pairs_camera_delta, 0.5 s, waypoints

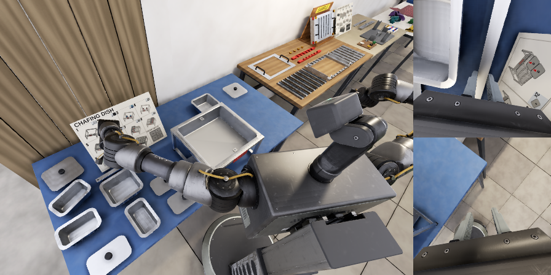R 666 -100 1013, -6 34 94, 100 5 5, 42. L -461 149 1051, -2 65 76, -67 -57 47, 21. Base. Camera 987, 7 -62 -78

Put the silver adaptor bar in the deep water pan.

R: position x=-1 y=+0 z=+0 | L: position x=+119 y=-115 z=-100 rotation rx=-1.6 ry=+13.6 rz=+17.7 grip=-13 | base forward=+0 left=+0 turn_left=+0.0
